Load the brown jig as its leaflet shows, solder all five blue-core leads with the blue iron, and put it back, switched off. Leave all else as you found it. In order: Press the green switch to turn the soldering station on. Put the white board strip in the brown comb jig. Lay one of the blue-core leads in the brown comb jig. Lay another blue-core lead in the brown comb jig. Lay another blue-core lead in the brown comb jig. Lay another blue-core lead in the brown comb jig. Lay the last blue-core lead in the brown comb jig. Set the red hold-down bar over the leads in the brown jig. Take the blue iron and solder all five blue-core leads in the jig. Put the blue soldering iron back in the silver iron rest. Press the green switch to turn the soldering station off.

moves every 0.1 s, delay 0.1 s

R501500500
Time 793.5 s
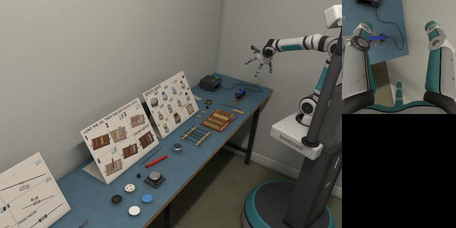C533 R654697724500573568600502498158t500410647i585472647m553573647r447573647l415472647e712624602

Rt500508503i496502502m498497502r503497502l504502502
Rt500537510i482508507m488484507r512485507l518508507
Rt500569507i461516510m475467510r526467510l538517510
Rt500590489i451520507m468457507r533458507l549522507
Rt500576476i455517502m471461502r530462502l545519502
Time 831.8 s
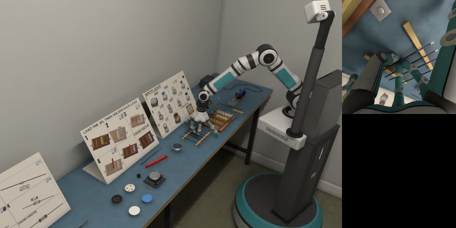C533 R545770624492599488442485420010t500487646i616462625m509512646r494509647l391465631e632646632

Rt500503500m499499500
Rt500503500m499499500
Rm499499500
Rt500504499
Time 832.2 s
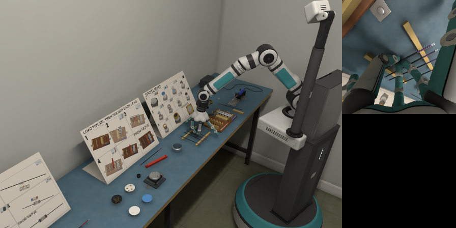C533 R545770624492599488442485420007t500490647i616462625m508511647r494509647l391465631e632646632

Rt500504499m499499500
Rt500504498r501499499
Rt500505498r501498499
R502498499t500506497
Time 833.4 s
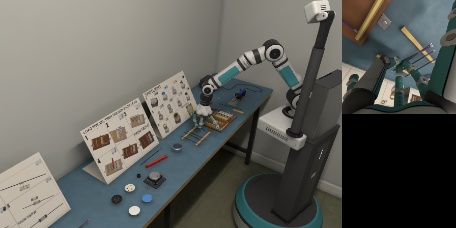C533 R551760631486599491423484438006t500494645i616462625m508512648r493510647l391465631e642638634

R521490523499530502500
R522492524500530502500
R522494524500530502500
R522495524500531502500
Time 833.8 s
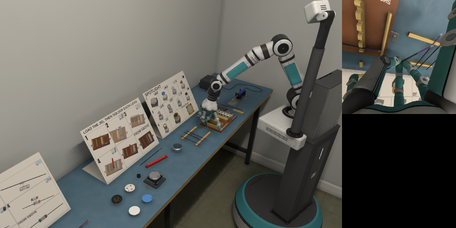C533 R560757641480598497404480478006t500494645i616462625m508512648r493510647l391465631e652632636

R522496524500531502500
R522496523500530502500
R522497524500530503500
R521498524500530503500
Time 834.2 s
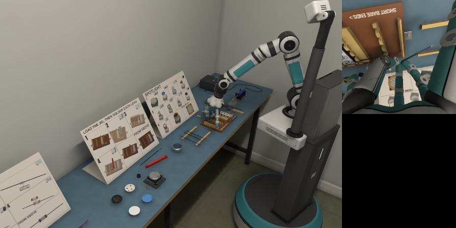C533 R568755651478597506404477518006t500494645i616462625m508512648r493510647l391465631e658629636

R521501523500528502500
R519505521500524501500
R514509516500516501500
R509511510500508501500
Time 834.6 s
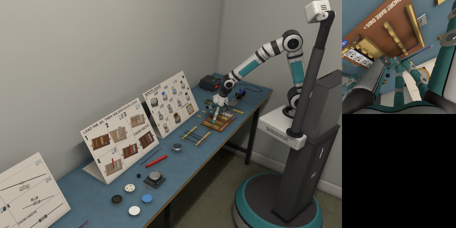C533 R576758661479597514420474554006t500494645i616462625m508512648r493510647l391465631e663628638

R505508505
hold
hold
R501499499500500500500
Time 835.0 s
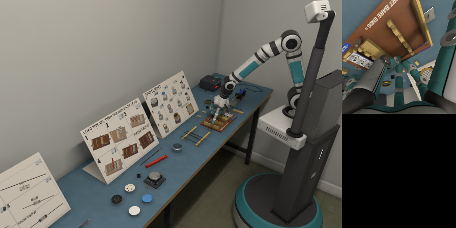C533 R577760662478596515422474556006t500494645i616462625m508512648r493510647l391465631e662628638

R501500500500499500500
R502506501500494500500
R503512502500489500500
R503513502500491500500
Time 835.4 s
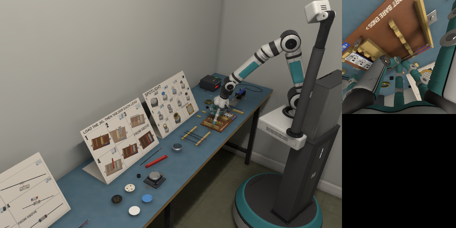C533 R578763663478597513417474549006t500494645i616462625m508512648r493510647l391465631e661629639

R502511501500495500500
R501508500
R501505500
hold
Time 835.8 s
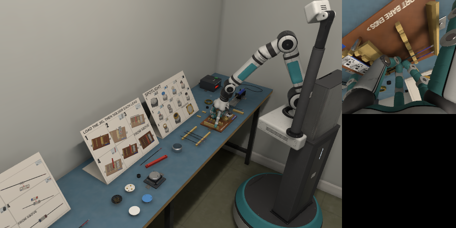C533 R578767663477597512415474545006t500494645i616462625m508512648r493510647l391465631e658630640

hold
R501499500
hold
Rt500498500m500499500r499501500
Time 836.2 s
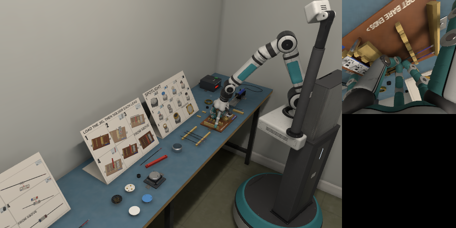C533 R578767663477597512415474546006t500494645i616462625m508512648r493510647l391465631e658630640

Rm500499500
Rt500498500m500500499r499501500
Rt500497500r499501500
hold
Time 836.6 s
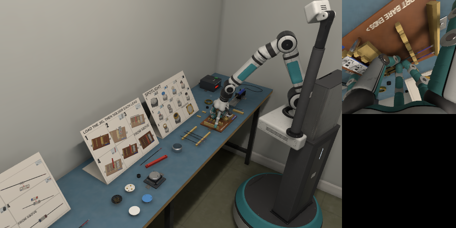C533 R578767663477597512415474546008t500492646i616462625m508512648r492511648l391465631e658630640

Rt500497500m500500501
Rt500497500m500499500
Rt500497500
Rt500497501m501500500
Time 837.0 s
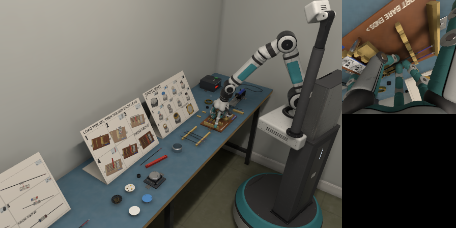C533 R578767663477597512415474546012t500487645i616462625m508512648r492512648l391465631e658630640

Rt500497501
Rm501501500
hold
hold
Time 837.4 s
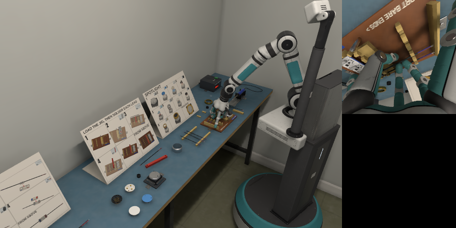C533 R578767663477597512415474546014t500485646i616462625m509513648r492512647l391465631e658630640

R500498500m501501500r499501500
R499497501m501501500
Rm501501500
Rt500499500m501501500r499501500
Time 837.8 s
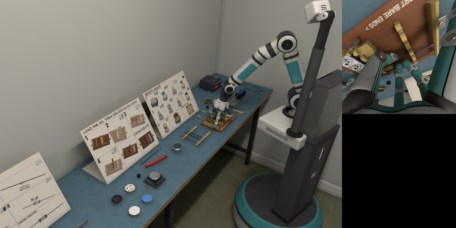C533 R577767663477597512415474546015t500485646i616462625m510514648r492512647l391465631e658630640

hold
hold
R501493500m501501500
R501486500m501502500
R499481497500498500500
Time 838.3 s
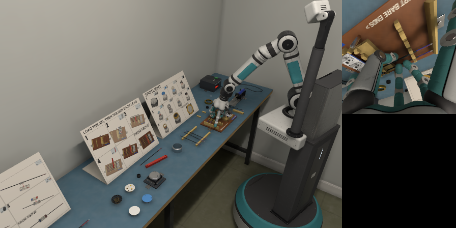C533 R577764663477597512415474545017t500484646i616462625m511515648r491512647l391465631e660629639

R496480493500495500500
R489481486500488499500m500500499
R484485479501480498500
R479488473501474497500
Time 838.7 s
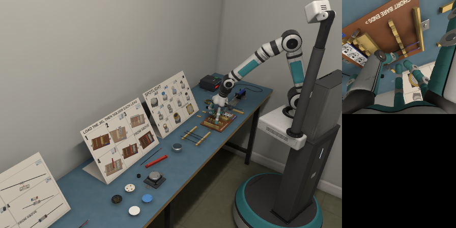C533 R572756657477597509408475529018t500484646i616462625m511515647r491513647l391465631e662628637

R477491470501470496500r499501500
R476494469501468496500
R475495469500468496500
R475496469500468497500
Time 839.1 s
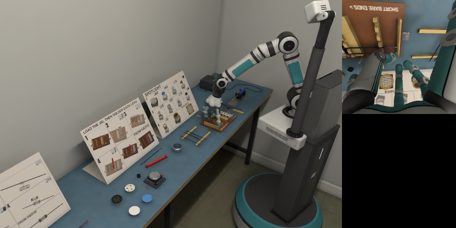C533 R561754643481598500403481483018t500484646i616462625m511515647r490513647l391465631e655631636

R476496469500468497500
R476496468501468497500
R475498468501469497500r500500499
R476501469501471497500
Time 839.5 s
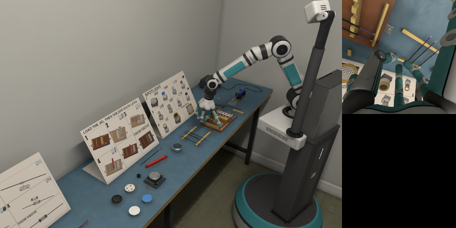C533 R550753629488599494421487440018t500484646i616462625m511515647r490513647l391465631e645636632

R478505472500474497500
R484510479500483498500
R491513487500492500500
R497508494500497501500
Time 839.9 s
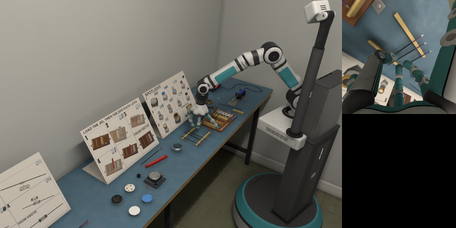C533 R543757620494599492440490421018t500484646i616462625m511515647r490513646l391465631e635643629

hold
hold
hold
hold
R501511500499500500500
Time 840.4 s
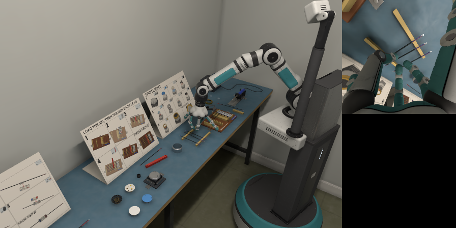C533 R542758619493599492441489420018t500484646i616462625m511515647r490513646l391465631e635643629

R502522501
R502524501499500500500
R502519500499499501500
R502515500
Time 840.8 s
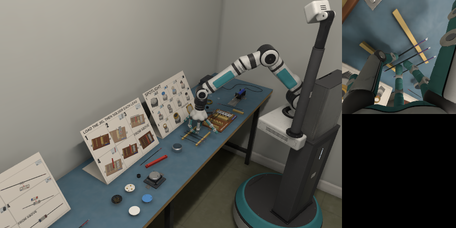C533 R543766619493599490441488420018t500484646i616462625m511515647r490513646l391465631e631647629

R502510500
R502505500
hold
hold
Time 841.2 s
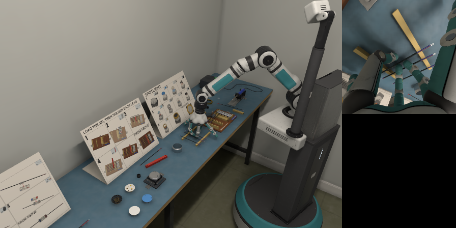C533 R543771619493599490441488420018t500484646i616462625m511515647r490513646l391465631e630648629

hold
Rt500503500m499499500r501499500
hold
Rt500503500
Rt500503500m499498500r501499500
Rt500503500r501499500
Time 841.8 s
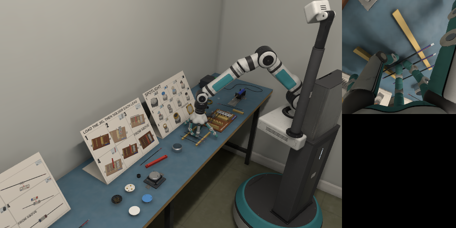C533 R543770619493599490441488420015t500487646i616462625m510514647r491513646l391465631e630648629

Rt500503500r501499500
Rt500503499m499499500r501499500
Rt500503499m499499500r501499500
Rt500503499m499499500r501499500
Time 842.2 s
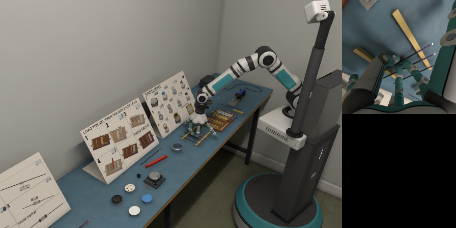C533 R543770619493599490441488420010t500491646i616462625m509513647r492511646l391465631e630648629

Rt500503499m499499500r501499500
Rt500503499m499499500r501498500
Rt500503499
R501498500m499498500
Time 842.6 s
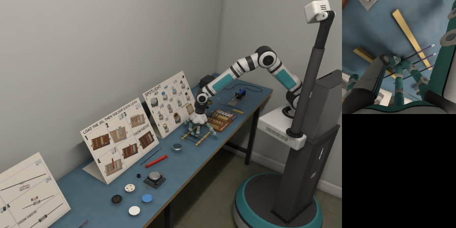C533 R543770619493599490441488420007t500493645i616462625m508512647r492511647l391465631e630648629

R501495500t500503499
R501490500499501500500m500498500r500498500
R503485502499502500500t500503499
R506482505500504500500t500504499m500498500
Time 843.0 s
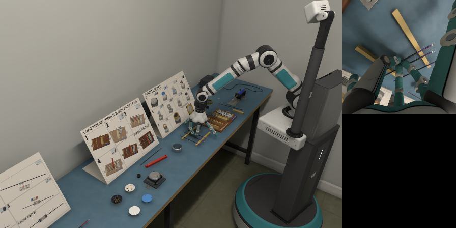C533 R543767620493599489440487421007t500494646i616462625m508512648r492511648l391465631e632646630

R512481510500511501500t500504498
R517482516500518502500
R522485520500524502500
R524488523500528503500
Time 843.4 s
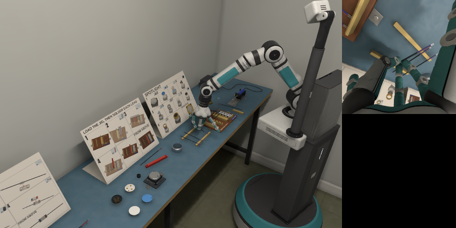C533 R549760626488599492423485438007t500494646i616462625m509512648r492511648l391465631e641639632

R525491524500530503500
R526493524499530503500
R526495525499530502500
R526495525500530502500
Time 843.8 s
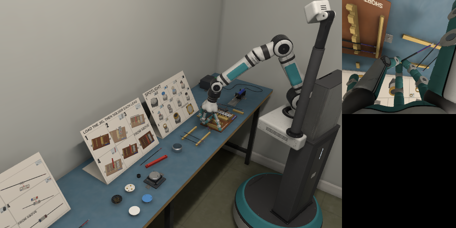C533 R560757637481598498404481479007t500494646i616462625m509512648r492511648l391465631e652632634

R526495525500531503500
R526496524500531503500
R526497525500530502500
R525498525500530502500
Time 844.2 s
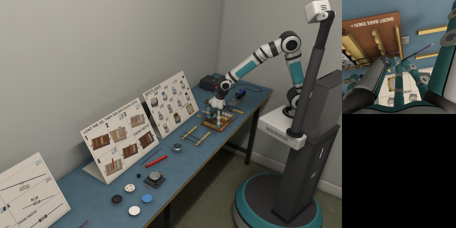C533 R571755648478597507406477524007t500494646i616462625m509512648r492511648l391465631e662628635

R524501524500528503500
R523504522500524502500
R518509517500516501500
R512512511500508501500
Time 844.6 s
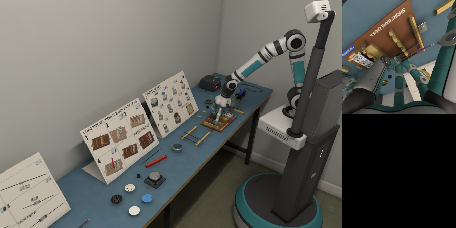C533 R580757658479597514420474555007t500494646i616462625m509512648r492511648l391465631e666627636

R506509505500503500500
hold
hold
hold
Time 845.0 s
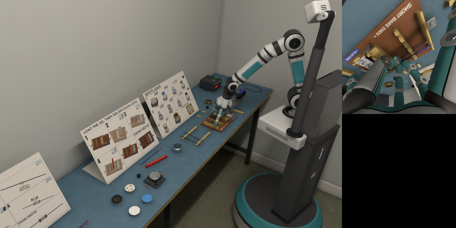C533 R581760659479597515422474557007t500494646i616462625m509512648r492511648l391465631e665627637

R502506501500498500500
R502513502500495500500
R502514501
R501511500
R501508500
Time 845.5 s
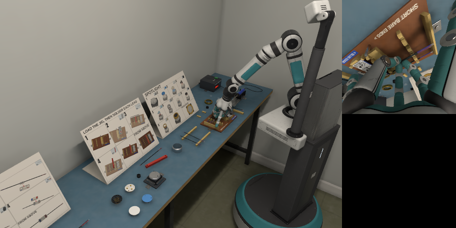C533 R582765660479597514419475553007t500494646i616462625m509512648r492511648l391465631e661628638

R501505500
hold
hold
hold
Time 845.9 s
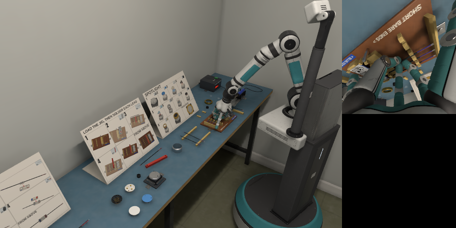C533 R582767660479597514419475553007t500494646i616462625m509512648r492511648l391465631e660629638

Rt500498500m500499500r500499500
Rm500499500r501500500
Rt500498500m500500499r500500499
Rt500498501
Rt500498500r499500500
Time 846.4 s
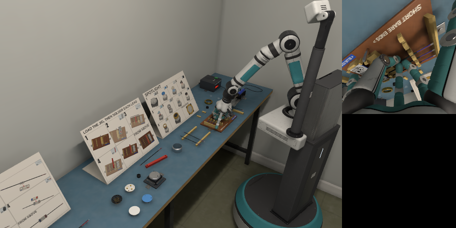C533 R582767660479597514419475553008t500492646i616462625m509512648r493511648l391465631e660629638

Rt500498500m500500501r500500501
Rt500498500m500499500
Rt500497500m500499500
Rm501501500r499501500
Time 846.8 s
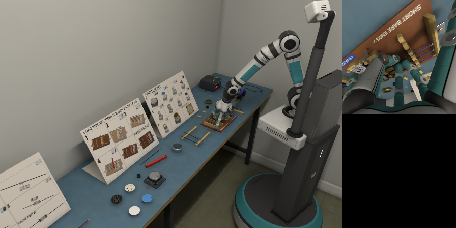C533 R582767660479597514419475553010t500490646i616462625m509512648r492512648l391465631e660629638

Rt500497500
Rt500497500
Rm501502500r499501500
Rr499501500
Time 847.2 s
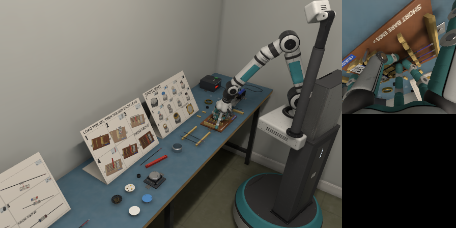C533 R582767660479597514419475553014t500486646i616462625m509513648r491512648l391465631e660629638

R501496500
R501490500
R499484498500498500500t500499500m501501500
R497480496500497500500m501501500r499501500
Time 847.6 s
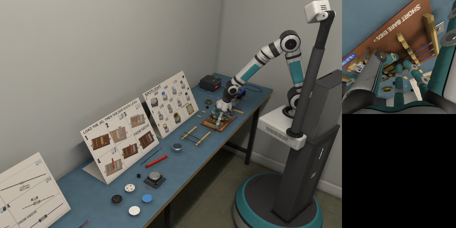C533 R582764660479597514419474553016t500485646i616462625m510514648r491513648l391465631e663628638

R491480490500492499500m501501500
R485483483500485498500m501501500r499501500
R479487477501479498500m501501500
R476490474501474497500
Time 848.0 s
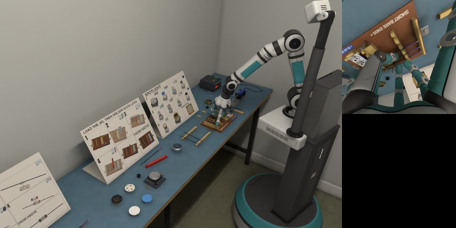C533 R576757654478597511411476539019t500484646i616462625m511515648r490514648l391465631e664627636

R474493473500471496500
R473494472500471496500
R473495472500471497500
R473496472500471497500
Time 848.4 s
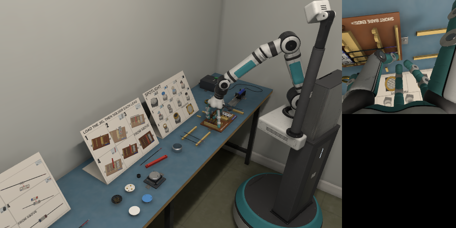C533 R564754641481598503402481497019t500484646i616462625m512516648r490514648l391465631e656631634

R474496472501471497500
R474496472501471497500
R473497471500471497500
R473498471500471497500
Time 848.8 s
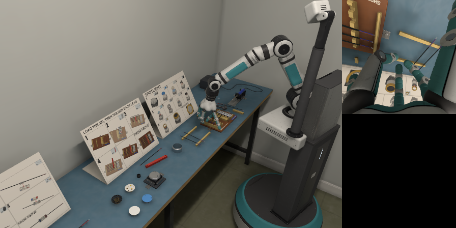C533 R554753630486599498409486460019t500484646i616462625m512516648r490514648l391465631e648634632

R475500473500473497500
R477503475500477498500
R482508480500484499500
R488513486500492499500
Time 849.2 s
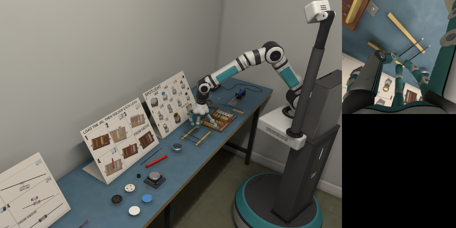C533 R541754617493600493434491425019t500484646i616462625m512516648r490514648l391465631e634644628

R494510494500497500500
R499503498
R501499500
hold
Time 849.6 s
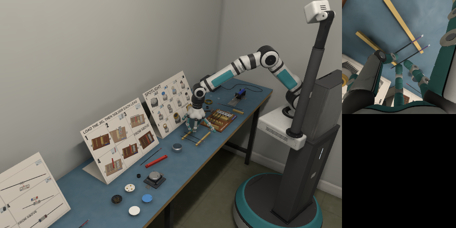C533 R539758614494600493438491422019t500484646i616462625m512516648r490514648l391465631e632646627

hold
R501507500
R501518500
R501523500
